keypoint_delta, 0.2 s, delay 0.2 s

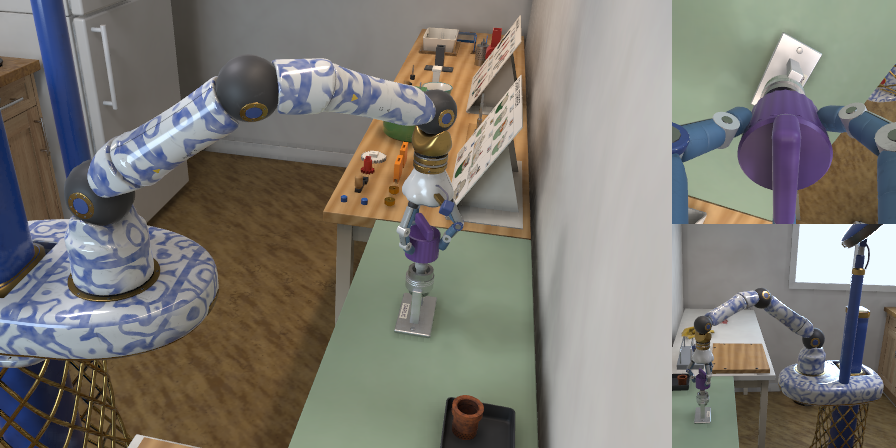R 175 630 1053, 1 100 0, -96 1 29, 55, tips 0 -35 146, 31 18 145, -31 18 146. Camera 808, 1 49 87, 100 -2 0

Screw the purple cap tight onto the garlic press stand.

R501527502486501504514501496t500531487i463478478m538478478
